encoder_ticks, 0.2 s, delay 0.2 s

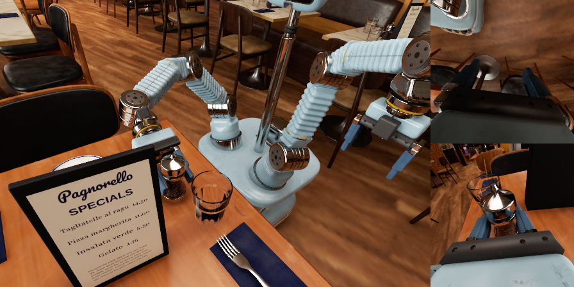R joints -28 44 6 62 52 52 97, 562 236 56, 3 96 -26, 100 -3 1, 51. L joints 70 -23 19 75 -5 111 -54, 203 452 116, 0 0 -100, 0 100 0, 94. Torso joints 159. Camera 726 535 454, -50 -57 -65, -79 60 8
1729,2544,2121,2752,2645,2639,3149,51,2842,1787,2268,2899,1986,3313,1438,94,159

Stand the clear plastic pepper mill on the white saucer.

1726,2520,2105,2704,2622,2691,3208,41,2842,1787,2268,2899,1986,3313,1438,94,159
